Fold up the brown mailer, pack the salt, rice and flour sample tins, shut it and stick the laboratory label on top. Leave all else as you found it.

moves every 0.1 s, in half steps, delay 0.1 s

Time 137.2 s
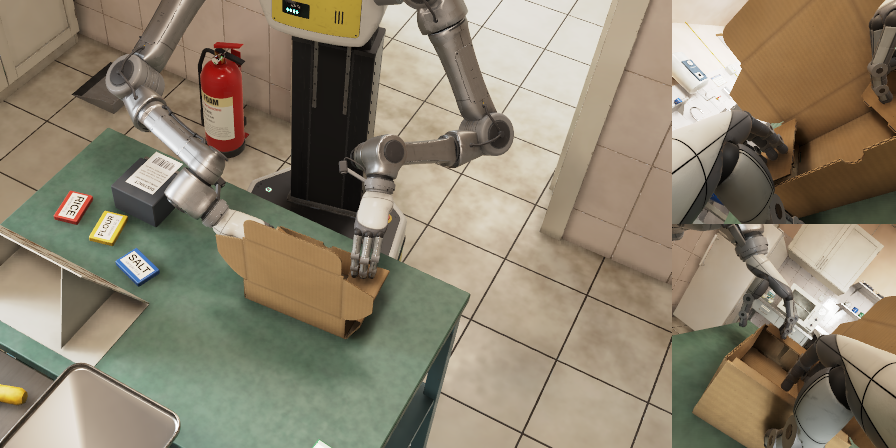C548 R485868549537591483583460462031t513516634i516580635m507548575r489543568e405826641 L534864548495594467516533593080t511497634i525401635m506400635r489401631e609852636

Rt500505500i500501500r500500497 L505532504
R503502500t500504500m500499499r500501498
R503502500t500503500i500501500m500499501r500501500
Rt500502500i500501500m500499503r500501501
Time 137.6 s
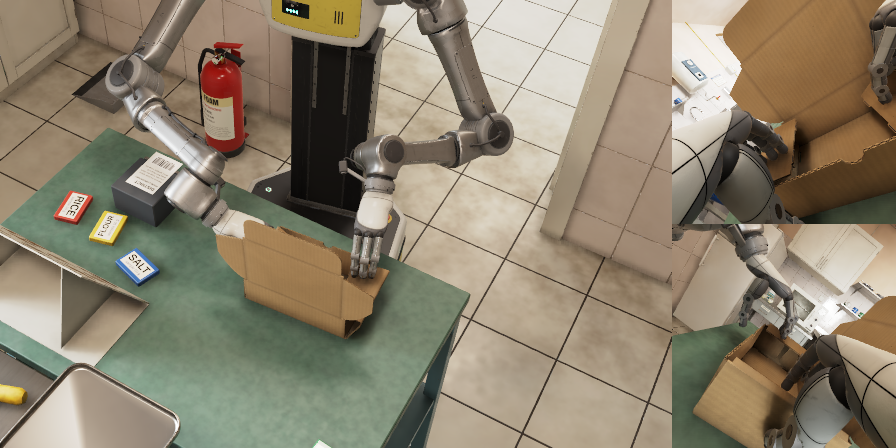C548 R485868549537591483583459462032t513516634i516582635m507548573r489544565e405826641 L534864548495594467516533593080t511497634i525401635m506400635r489401631e609852636

Rt500502500i500501500r500500502
Rt500502500i500501500m500500504r500500502
Rt500502500r500499502
Rt500504500i500499500
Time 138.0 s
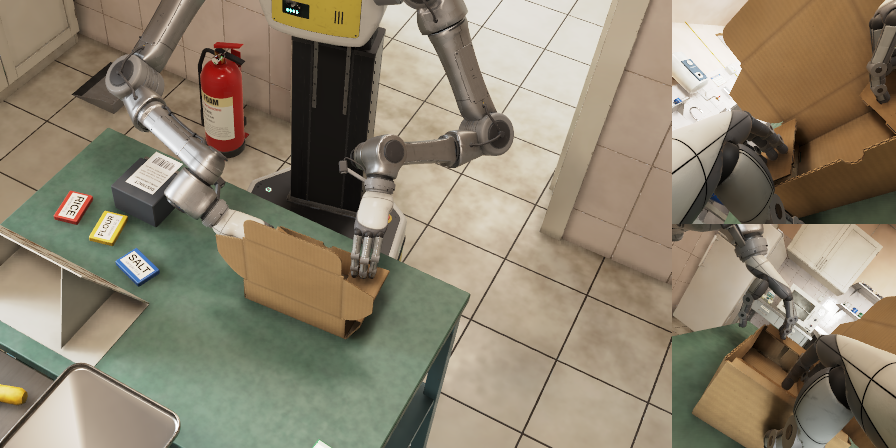C548 R485868549537591483583459462033t513516634i516584635m507547575r489544567e405826641 L534864548495594468516533593080t511497634i525401635m506400635r489401631e609852636

Rt500507499i501496500m500500501
R503504500502500501500t500509499i501494500r500501499
R499500502503500508500t500509499
R499498502505500512500t500509499 Lm500527498
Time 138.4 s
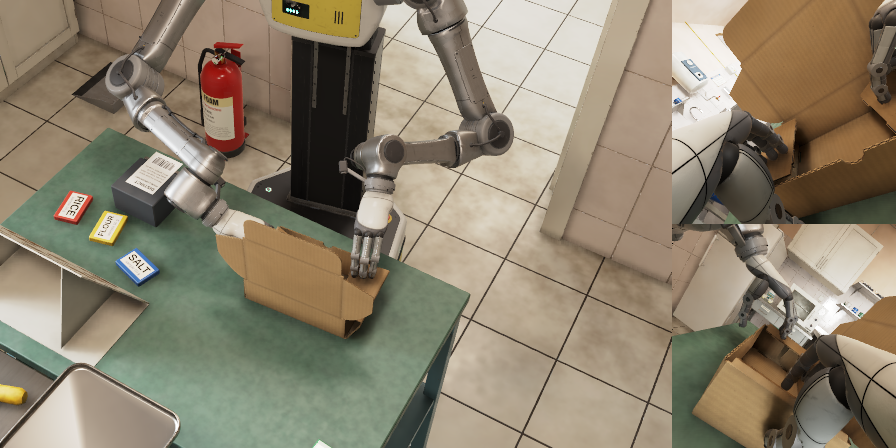C548 R485868549536592483583460462032t513517634i517582635m507547575r489544568e405826641 L534864548495594468516533593080t511497634i525401635m506400635r489401631e609852636

R499498502508500515500t500509499i500495499
R502498501508500515500t499507499i500494499
R502502501508500518500t499507499i500493499
R500504500507500519500t499506500e507472477 Lm499527499
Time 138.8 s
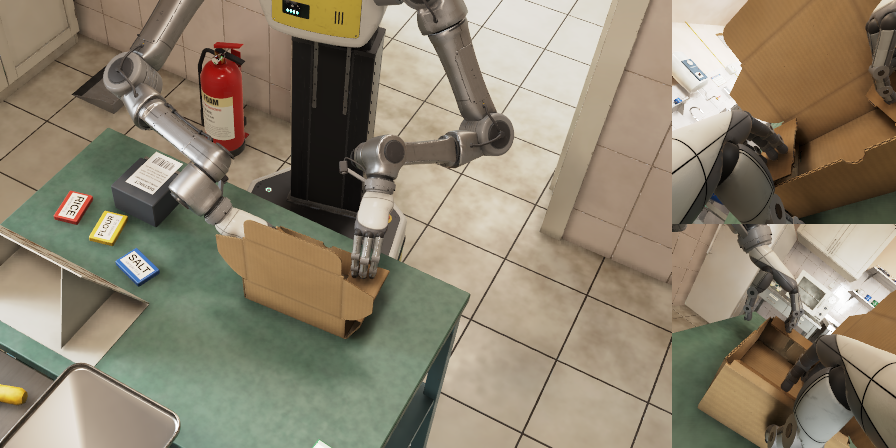C548 R484868549527596488587471460026t514521634i516580635m507547576r489545567e405822639 L534864548495594467515533593080t511497634i525401635m507400635r489401631e609852636

R500506500507500516500t499507500
R500506500505500512500t499506500i501495500
R499506502503500508500t499507499i501494500 L503532505
R499504502t499508498i501493499 Lm499527499
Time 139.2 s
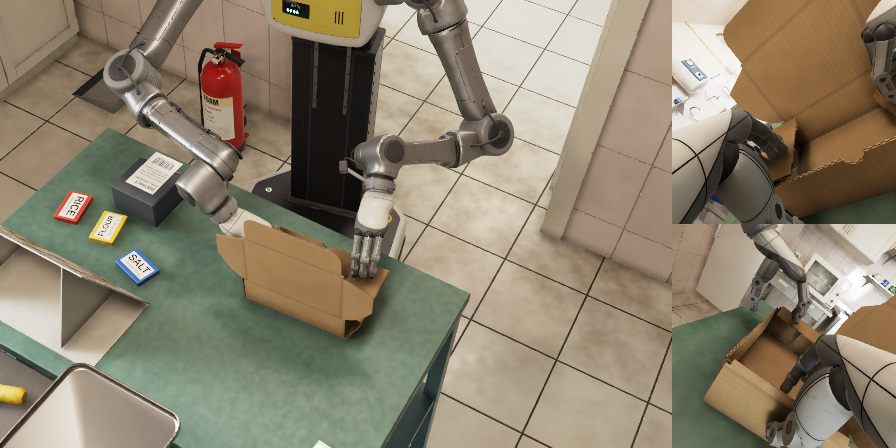C548 R484869549517598492589482459021t514524634i517576635m507547576r489545567e406818635 L534864548495594468516533593080t511497634i525401635m507400635r489401631e609852636

R497504503t499509498i501491498
Rt499510498i501490498m500500499
R496504502t498510498i501490498r500500499
R495504503t498511498i501489498m500499498
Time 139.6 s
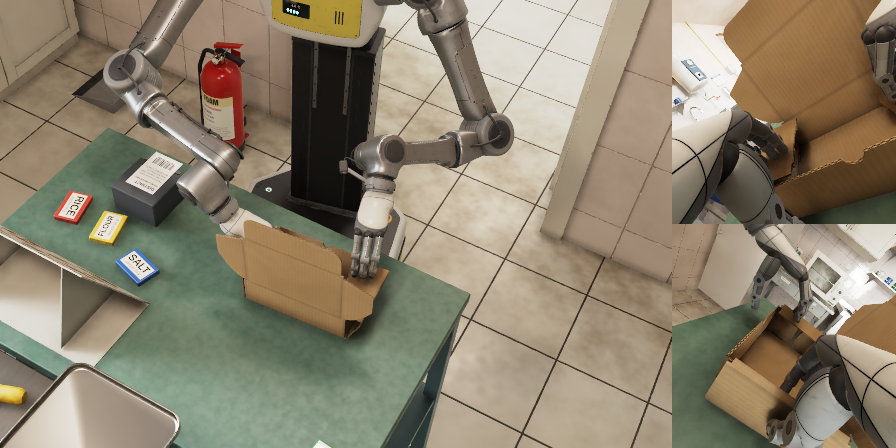C548 R483870549515599493590483459018t515526634i517574635m507548576r489545567e406818635 L534864548495594467516533593080t511497634i525401635m507400635r489401631e609852636

R493502505t498513497i501489497
Rt498514497i501488497m500499498r500500499 Lm499527498
R492502503t499516496i502487497
R492504503t499516496i502487497m500499498r500500498
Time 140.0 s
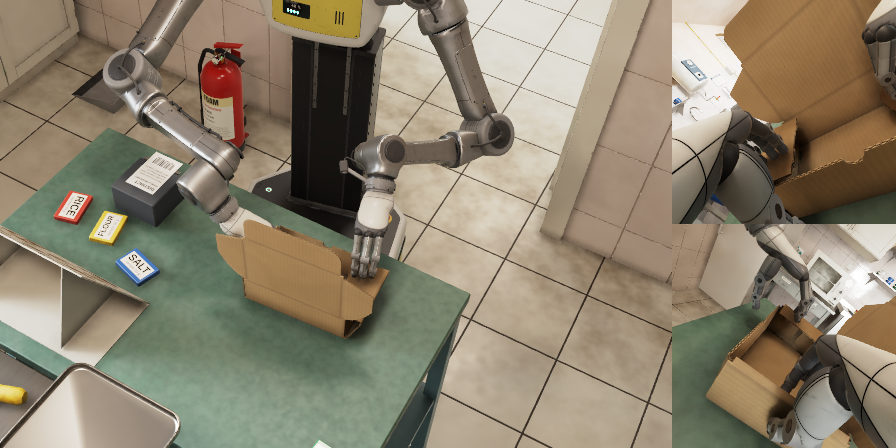C548 R483869550515599493590483459015t515528634i517571634m507549575r489545566e406817635 L534864548495594467516533593080t511497634i525401635m507400635r489401631e609852636

R489504504498502496500t499518495i502486496
R489504504498502493500t498519495i501485496
R489504504t499520494i502485495
R492504503498500493500t498520494i502485495m500498499r500501499
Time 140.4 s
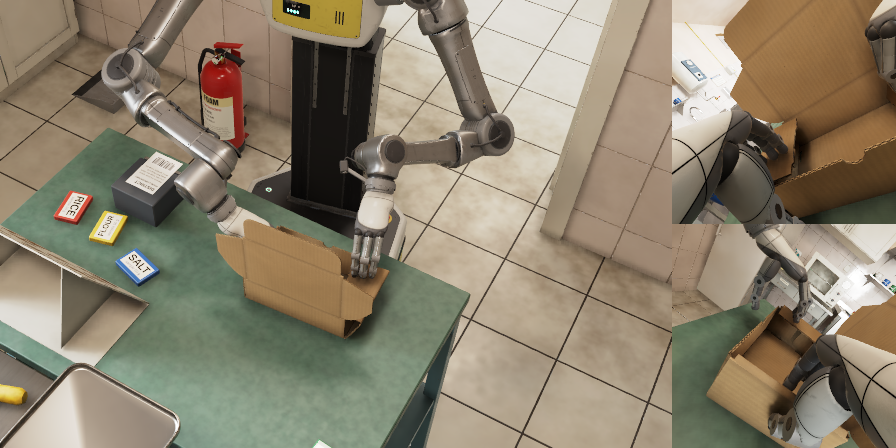C548 R482869550517598492589481459008t516533633i518565633m507549572r489545564e404818636 L534864548495594467516533593080t511497634i525401635m507400635r489401631e609852636

R495506503498500493500t498519494i502486495m500499499 Lm499527498
R496506502t498518494i502486495
Rt498520493i502484494m500499499r500500499
R497504500500500497500t498521492i503482493
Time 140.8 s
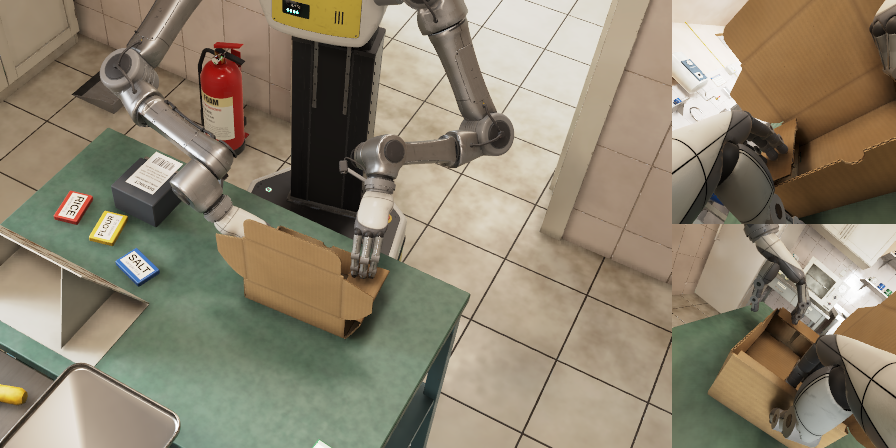C548 R481869550519598491589479459002t517538633i518562633m507549571r489546563e403819637 L534864548495594468516533593080t511497634i525401635m507400635r489401631e609852636

Rt498522491i503481492m500499499r500500499
Rt498523491i503479491
Rt498523490i502478490m500500499r500501499
Rt498525490i503477490
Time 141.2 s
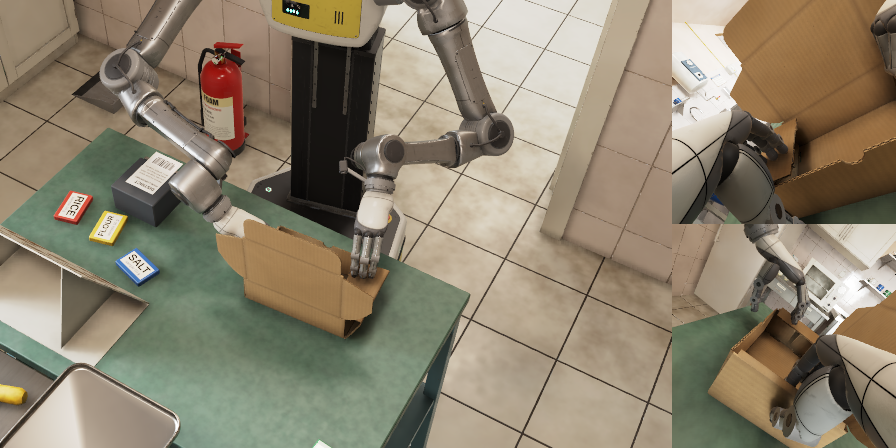C548 R481869550520598490589478459000t517539632i519562634m507549570r489546562e403819638 L534864548495594468516533593080t511497634i525401635m506400635r489401631e609852636

Rt498526489i503475488m500500499r500501499
Rt498526489r500500499
Rt498526489m500500499
R503504500502500501500t498526489
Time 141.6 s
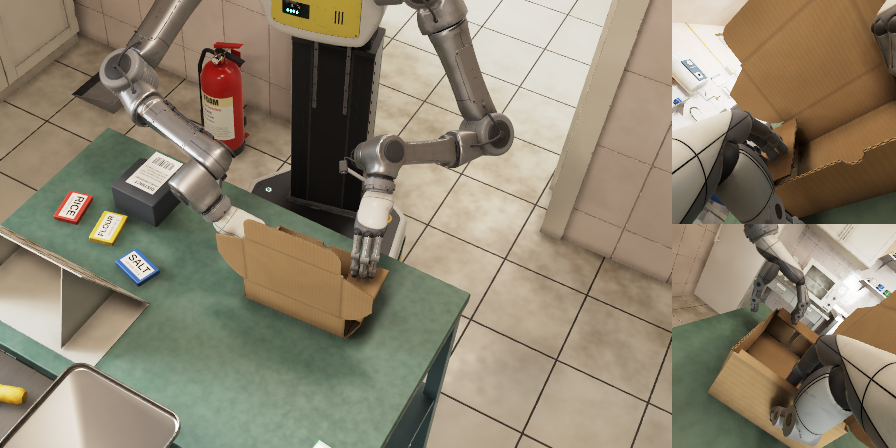C548 R481869550520598490589478459000t517539632i519561634m507549569r489546561e403819638 L534864548495594468516533593080t511497634i525401635m506400635r489401631e609852636

R503504500503500505500t498526489
R503504500503500508500t497525489
R504504498503500508500t497525489
R503504500503500505500t497525489
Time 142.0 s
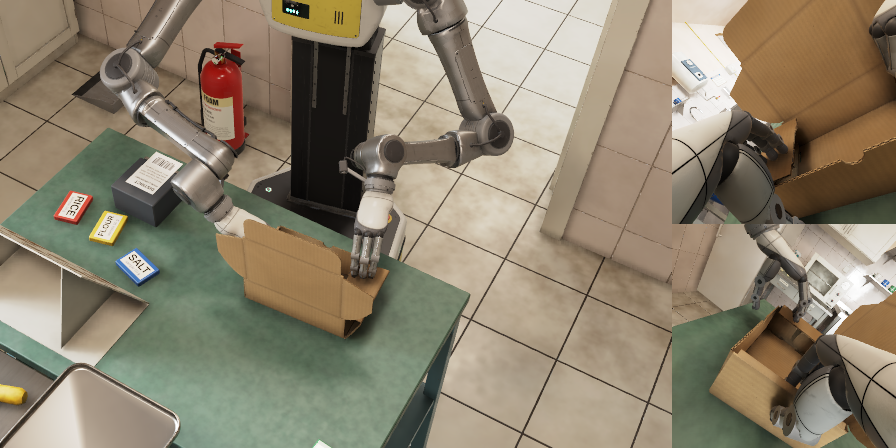C548 R481869550516598492589482459000t517540632i519561634m507549568r489546561e404818637 L534864548495594468516533593080t511497634i525401635m506400635r489401631e609852636

R503504500t497525489
R502504501500500500500t497525489
R502504501498500496500t497526489
R500504500497500495500t497525489
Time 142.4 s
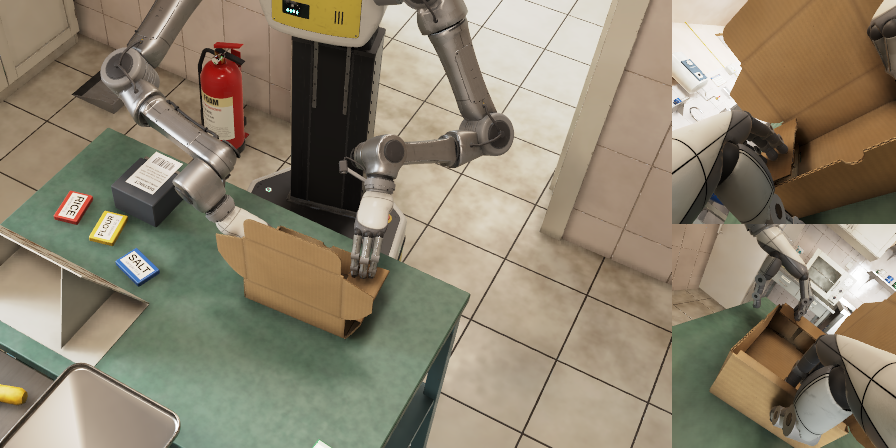C548 R481869550515599493590483459000t517540632i519561634m507549568r489546561e404817636 L534864548495594468516533593080t511497634i525401635m506400635r489401631e609852636

Rt497526489 Lm499527498
Rt496525489
Rt496525489
Rt496525489
R500504500498500493500t495521492i502479491r500500499
R499506502495500485500t495518493i502482492
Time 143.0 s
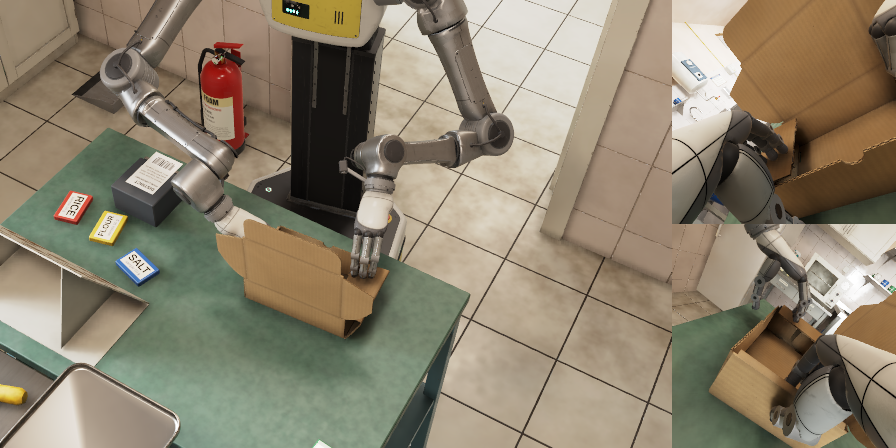C548 R481869550517598492589481459000t517540632i519561634m507549568r489546561e404818637 L534864548495594468516533593080t511497634i525401635m506400635r489401631e609852636

R500512503t494516494i499485494
R503518503500500500500t494514495i495487495
R504526498505500512500t494512496
R505534497510500519500t494511496
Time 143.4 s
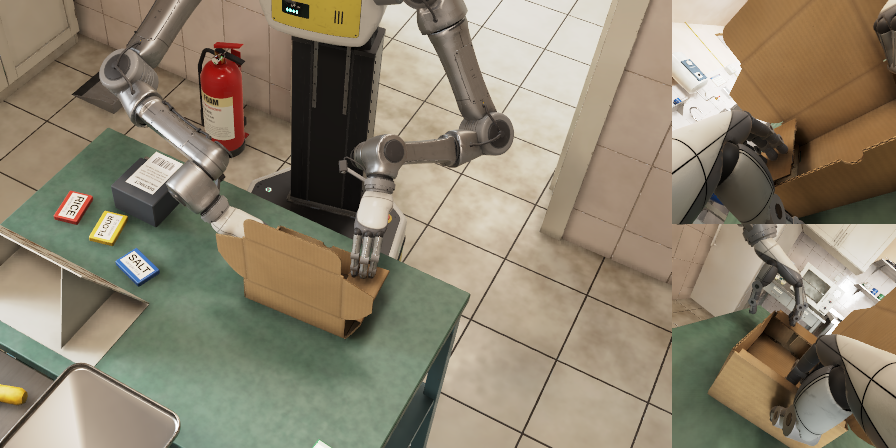C548 R481870551522597489588475459000t517540632i519562634m507549567r489546560e403821639 L534864548495595468516533593080t511497634i525401635m506400635r489401631e609852636

R507538498512500523500t500512496i500489495 Lm500528498
R507540498512500523500t500512497i500491496
R504538498511500518500t501512497 L504534501m500529497
Rt500512496i501492497
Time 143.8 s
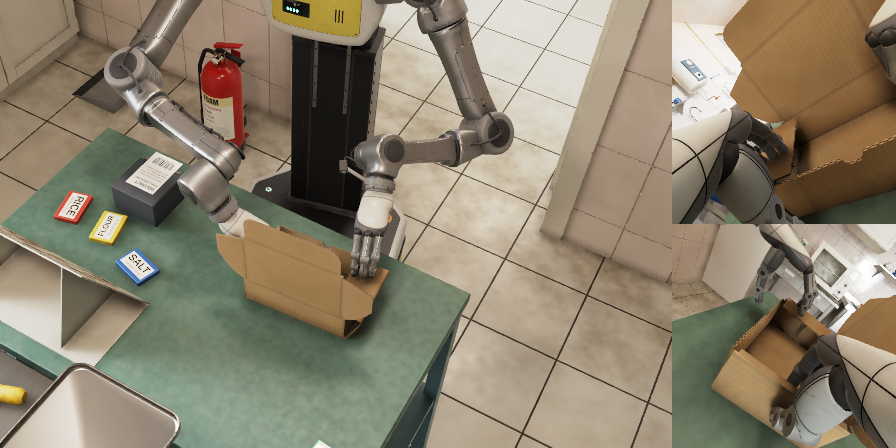C548 R481871550508600495590490458000t517538633i518559633m507549564r489546560e407816634 L534864548495595468516533593081t511497634i525401635m507399635r489401631e609852636

R500526500t501513496 Lm499529497
R499516502501500498500t501512496
R499512502501500496500t501512496
Rt501512496i501493497 Lm499524499
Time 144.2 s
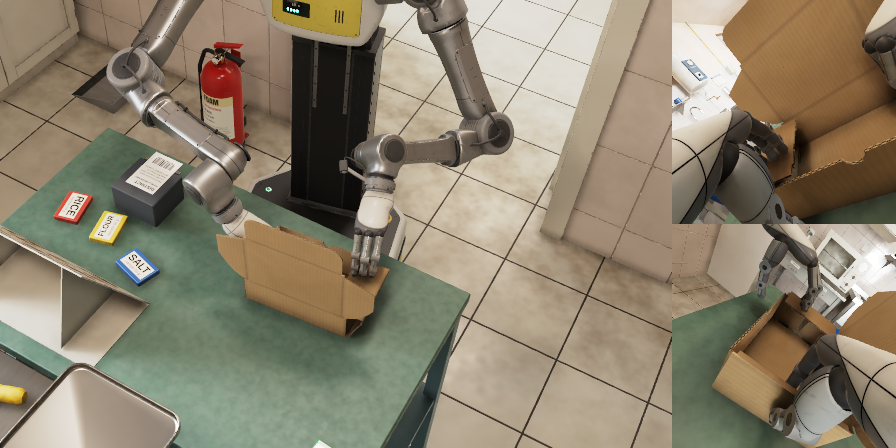C548 R482871550505600497591494458000t517538633i518559633m507549564r489546560e408815632 L534864548495594467516533593078t511497634i525401635m507404634r489401631e609852636

Rt501513496i502492497 Lm499522500
Rt501513496 L505532504
Rt501512496i501492497 Lm499521501
Rt501512496 L507514501514504502500m499521501
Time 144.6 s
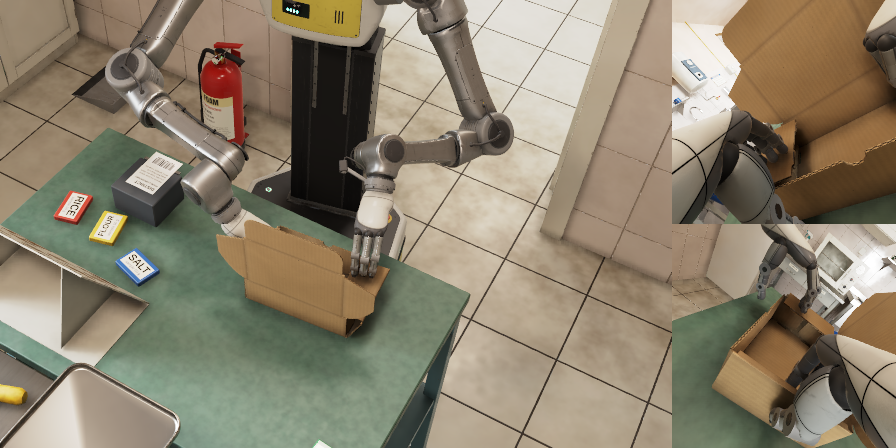C548 R481871550506600496591493458000t517538633i519559633m507549564r489546560e407816633 L534864548495595468516533593078t511497634i525401635m506404634r489401631e609852636

Rt501512496 L514486499515512505500m500520501
R502512501t501512496 L526466491515516507500m500519500
Rt501513496 L540454484515518510500m500510499
R500512506502498501500t501513496 L554452477515518513500m500502500
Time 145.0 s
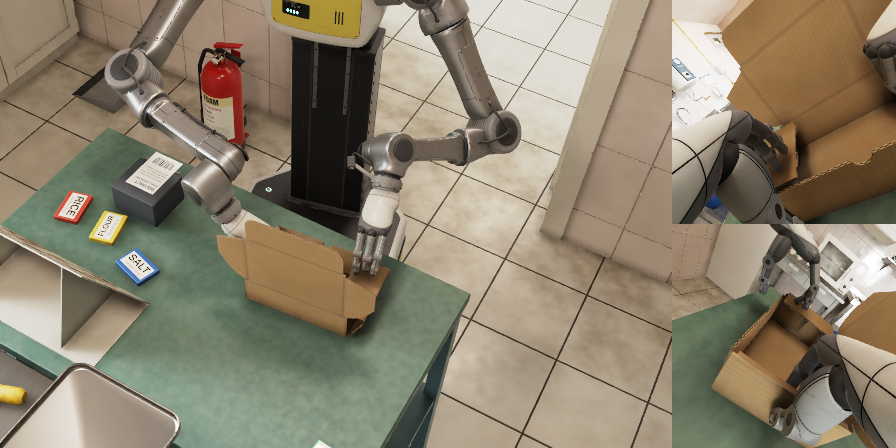C548 R482871550506600496591493458000t517538633i518559633m507549564r489546560e407816633 L536861548491596473521528593069t511497634i525401635m506421636r489401631e614848634

R500512506500496500500t501513496 L567458473515520516500m500497500
R502512507501494498500t501513496 L576468473517520517500m500492501
R504512511501492498500t501512496 L578472477517518517500m500485500
R504512514503492500500t501512496 L572478483515518513500m500483500e567416502
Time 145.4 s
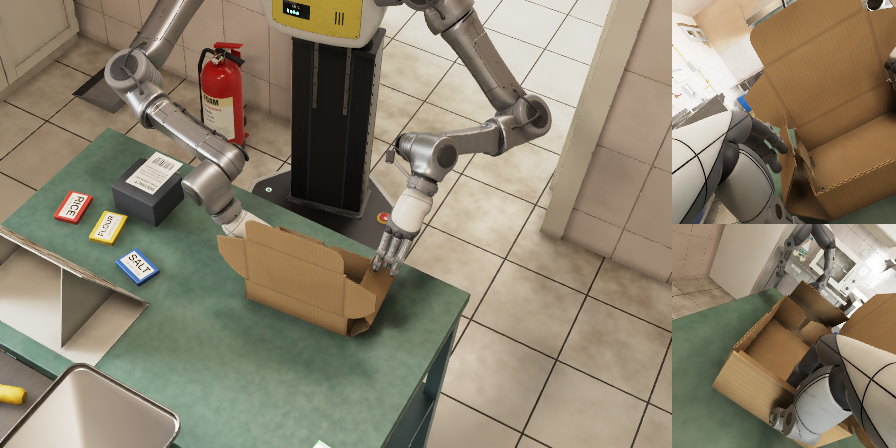C548 R482871550506600496592493460000t517538633i518559633m507549565r489546560e407815633 L548852543479597485532521592070t511497634i525401635m506420636r489401631e629834632

R502512513503492500500t501513496 L565484492514518512500m500486499e557422504
R502512513501490498500t501513496 L550490500511516509500e540438505
R501512514501490498500t501513496 L533494507509512508500
R500512513t501513496 L521494510508506507500
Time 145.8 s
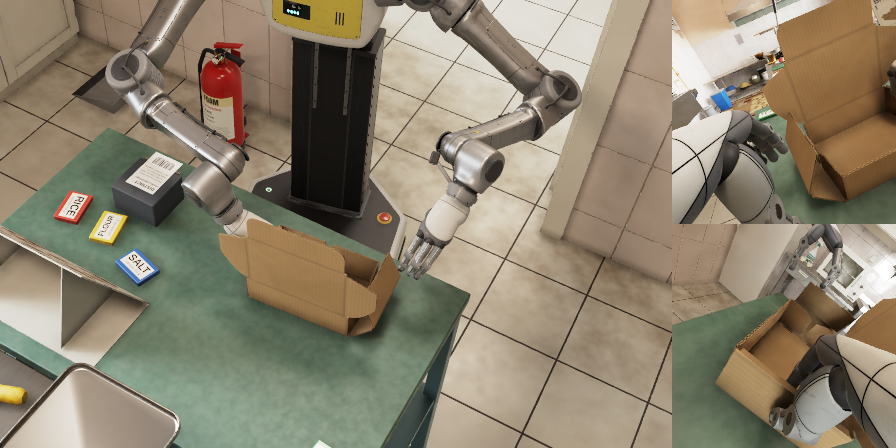C548 R483871551506600497594493466000t517538633i518559633m507549565r489546560e408815632 L561849541470595498542515589079t511497634i525401635m506402635r489401631e641819634

R499512510502496501500t501512496i502491497 L512498508506504505500
Rt501512496 L505498504
R499512507501498498500t501512497 L500498503
Rt500512496
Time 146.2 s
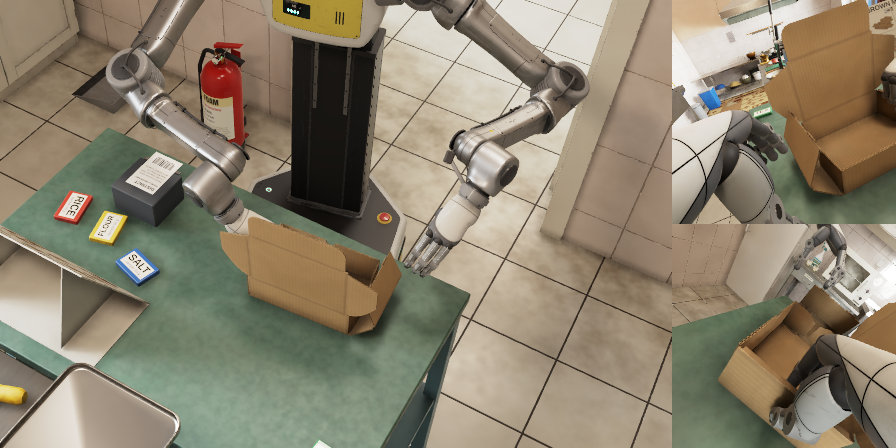C548 R483871552506600497595494469000t517539633i518560634m507549565r489546560e408814632 L564849542466594503545513588080t511497634i525401635m506401635r489401631e643815635

Rt501512496
Rt501512496
Rt501512496i501490496 Lt500501500i500499500m500502500
Rt501512496 Lt499504501i497496501m500515497r499509499
Rt501512496 Lt499508500i495491500m499538480r499532489
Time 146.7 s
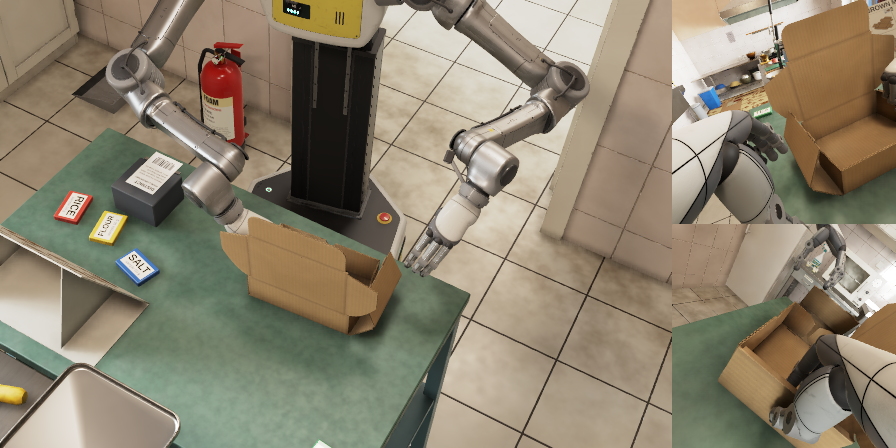C548 R483871552507600497595493470000t517539633i518560634m507549566r489546560e408814632 L564849542466594503545513588080t511497634i525400635m506402635r489401631e644815635

Rt501512496 Lt498511499i493492500m500545460r500551465
Rt501512496 Lt498509498i494492498m501533456r501542448
Rt501512496 Lm501514471r502522458
Rt501512496
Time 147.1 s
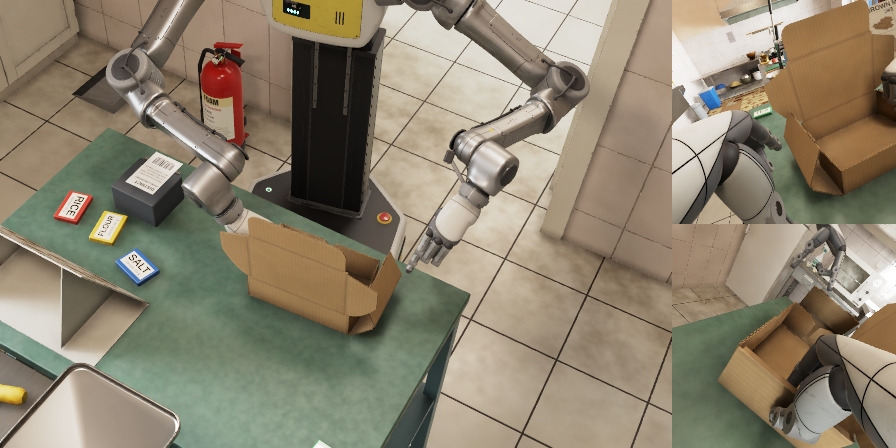C548 R483871552507600497595493470000t517539633i518560633m507549566r489546560e408814632 L564849542466594503545513588072t509509633i517390635m506451592r489455587e644815635

Rt501512496 Lm500502493r500501493
Rt501512496 Lt500499501i500498500m500500494r500500494
Rt501512496 L498500496501506498500t501493501i500501500
Rt501512496 L497502485505516497500t502489501i500505500
